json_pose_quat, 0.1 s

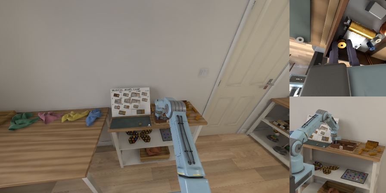R 721 -25 839, 1 1 -100, 58 -81 0, 19. Base. Camera 29 176 1535, 85 -8 -52, -10 -100 0
{"arm": {"position": [0.721, -0.025, 0.839], "rotation": [0.002, -0.953, -0.304, -0.004], "gripper": 0.019}, "base": [0.000, 0.000, 0.000]}

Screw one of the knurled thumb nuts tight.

{"arm": {"position": [0.725, -0.025, 0.839], "rotation": [0.003, -0.998, -0.060, 0.000], "gripper": 0.000}}
